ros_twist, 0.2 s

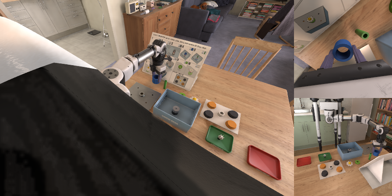R 742 368 71, 0 -1 -100, -30 -95 1, 55. Base. Camera 230 47 587, 49 39 -78, 62 -78 0

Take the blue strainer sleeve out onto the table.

twist: {linear: {x: 0.015, y: 0.026, z: -0.120}, angular: {x: 0.00, y: 0.00, z: 0.00}}
gripper: {position: 0.045}
cmd_vel: {linear: {x: 0.000, y: 0.000}, angular: {z: 0.00}}
